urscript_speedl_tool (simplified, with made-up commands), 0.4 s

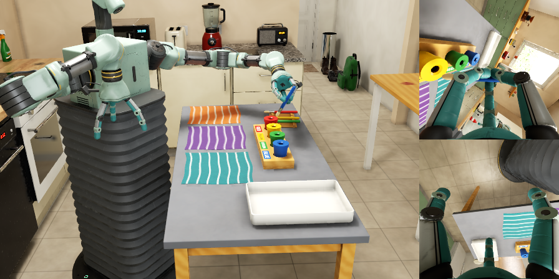R -298 487 1214, 0 100 0, 61 0 80, 142, tips 0 -82 147, 71 41 147, -71 41 147. L 293 543 1583, 10 43 -90, 79 -58 -19, 8, tips 0 10 145, 7 -1 143, -16 -9 147. Base. Camera 739, -1 41 91, 100 3 0

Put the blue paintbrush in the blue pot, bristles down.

right: speedl(in_tool([0.000, 0.000, 0.000, 0.00, 0.00, 0.00]), a=5)
right: rq_move(0)
right: set_thumb([0.000, 0.000, 0.000])
right: set_index([0.000, 0.000, 0.000])
right: set_middle([0.000, 0.000, 0.000])
left: speedl(in_tool([-0.081, 0.002, 0.132, -0.09, -0.54, 0.41]), a=5)
left: rq_move(255)
left: set_thumb([0.000, 0.000, 0.000])
left: set_index([0.000, 0.000, 0.000])
left: set_middle([0.000, 0.000, 0.000])
set_base([0.000, 0.000, 0.000])
